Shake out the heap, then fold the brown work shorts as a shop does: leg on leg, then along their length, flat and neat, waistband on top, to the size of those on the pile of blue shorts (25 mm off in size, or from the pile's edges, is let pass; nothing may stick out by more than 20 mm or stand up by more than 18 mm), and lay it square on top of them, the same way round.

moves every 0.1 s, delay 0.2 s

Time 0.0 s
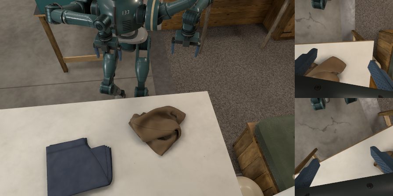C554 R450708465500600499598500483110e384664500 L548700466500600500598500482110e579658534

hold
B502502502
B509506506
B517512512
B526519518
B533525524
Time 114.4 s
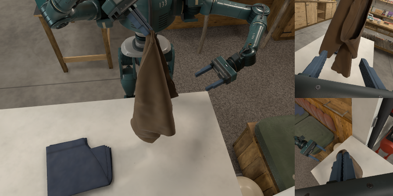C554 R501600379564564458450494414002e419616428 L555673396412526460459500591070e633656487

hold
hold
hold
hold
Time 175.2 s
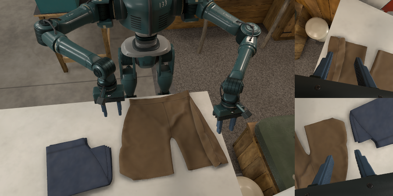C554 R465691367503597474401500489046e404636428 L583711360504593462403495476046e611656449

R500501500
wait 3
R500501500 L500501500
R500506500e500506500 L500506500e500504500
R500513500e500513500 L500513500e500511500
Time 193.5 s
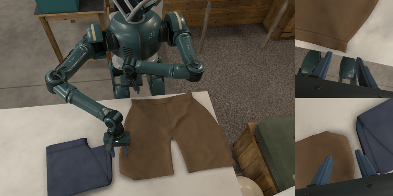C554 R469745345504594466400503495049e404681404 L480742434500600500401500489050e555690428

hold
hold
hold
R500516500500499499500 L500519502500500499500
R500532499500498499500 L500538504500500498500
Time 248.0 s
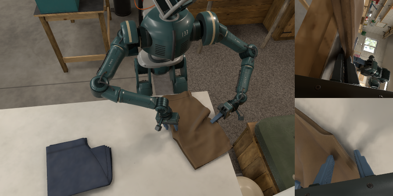C554 R534767391530595492408531526043e446699411 L590766400422524442481403486004e652729500

L507500487
L507500487
L507500488500500500500
L507500488
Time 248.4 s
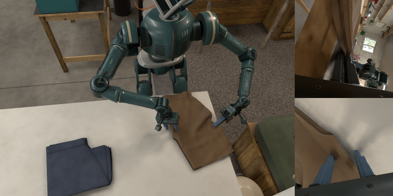C554 R534767391530595492408531526043e446699411 L593766394422523442482403487004e651731495

L507500488
L507500489
L508500489500500500500
L508500489
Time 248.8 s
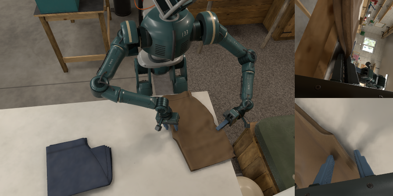C554 R534767391530595492408531526043e446699411 L596766389421523442482403487004e649732491

L508500490
L508500491
L505500494
hold
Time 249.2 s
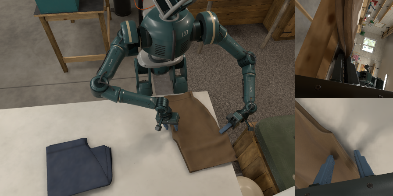C554 R534767391530595492408531526043e446699411 L600766384421523443482403487004e648732486

hold
hold
hold
R502500497500500501494
R505500495501500502488
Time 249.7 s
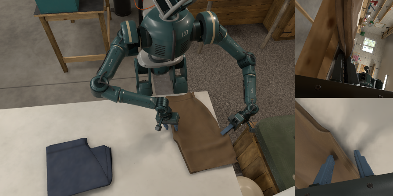C554 R534767391530595492408531526043e446699411 L601766383421523443482403487004e648732486

R505500495501500502500
R503500497500500502500
R501503498500500502500
R500507499
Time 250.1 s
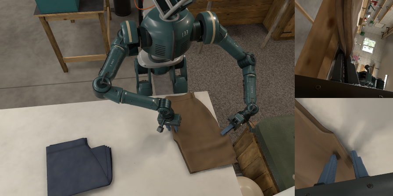C554 R536767389527596492408528526031e449699410 L601766383421523442482403487004e648732486

hold
R500502500
hold
hold
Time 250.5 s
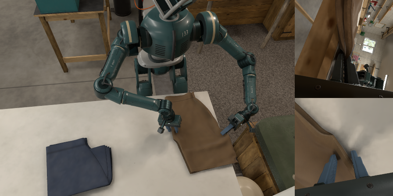C554 R536769389526596493407527526031e450700410 L601766383421523442482403487004e648732486

R500500500500500499497
R501500500499500497494
R502500500499500496500
R502500500499500496497
R501500499499500497500
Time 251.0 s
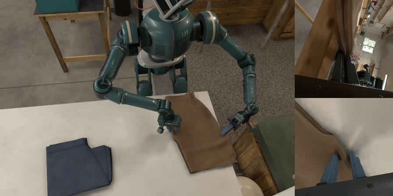C554 R536769389530595492408531526025e448701411 L601766383421523442482403487004e648732486

R501500499499500497497
R502500499499500496500
R502500500499500496497
R501500500499500496500
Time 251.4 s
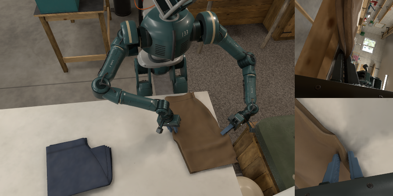C554 R537769389535593490410536525019e446702411 L601766383421523442482403487004e648732486

R501500500499500497500
hold
hold
hold
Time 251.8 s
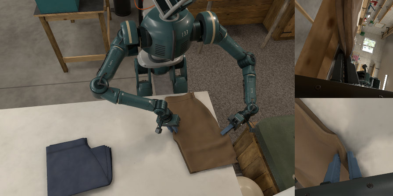C554 R537769389538592489412540524016e445703412 L601766383421523442482403487004e648732486

R501500499500500498496
R502500499500500496492
R502500499499500496500
R501499499499500497497
R502499499499500497500
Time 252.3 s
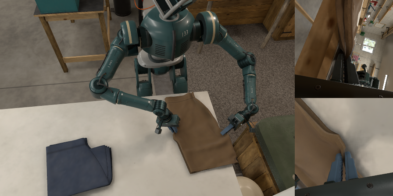C554 R538769388542590489413544524007e443704413 L601766383421523442482403487004e648732486

R502500499499500496500
R501500499499500496500
R501500499499500497500
R501500500500500498490
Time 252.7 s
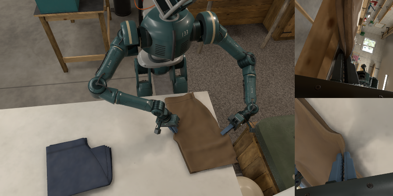C554 R538769388547588487416548524004e442704414 L601766383421523442482403487004e648732486

hold
hold
R500497500498500495500
R500494500496501489500
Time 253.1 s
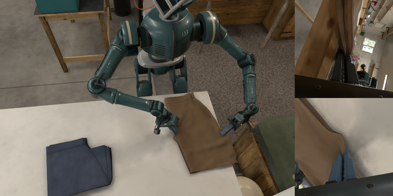C554 R539769388549586487417550523004e441705414 L601766383421523442482403487004e648732486

R500493500496501487500e482503510
R500493499496500487500
R500493499496500486500
R500494500496500485500
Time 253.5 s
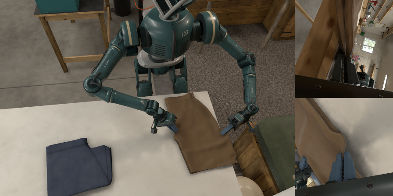C554 R539766388561577482426563521004e436706417 L601766383421523442482403487004e648732486

R499493499496500485500
R499494499496500485500
R500494500496500485500
R500495500496500486500e492502507
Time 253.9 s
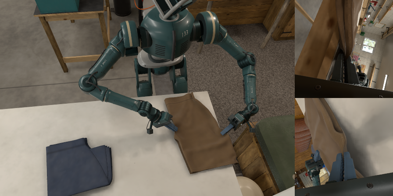C554 R538764388576561478441579516004e429710423 L601766383421523442482403487004e648732486

R499497499498501491500e496499503
hold
R500500500500500500500
hold
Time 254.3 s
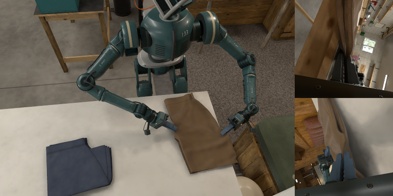C554 R538762388585547476455588513004e425711426 L601766383421523442482403487004e648732486

hold
R505502502500500501500 L505500500499500501500
R510503502500500502500 L511501500
R512504502501500502500 L513501501499500501500
R511504502501500502500 L513500501499500502500
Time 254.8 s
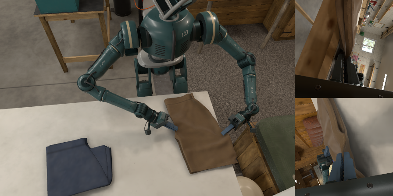C554 R540763388584548476453588513004e427714426 L603766383421521442483402487004e647733486

R511505502500500502500 L513500501499500502500
R511504501500500502500 L512500500499500501500
R511504502501500502500 L512501500499499501500
R510504503501499502500 L512500500498499501500
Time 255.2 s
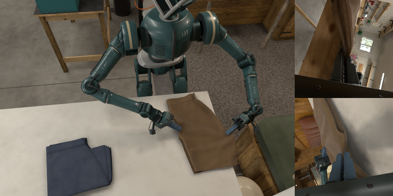C554 R545765389583551476451586513004e431718425 L608767383421519442485402489004e647733486

R506502502 L507500501499500501500
L502500500
R500500500
hold
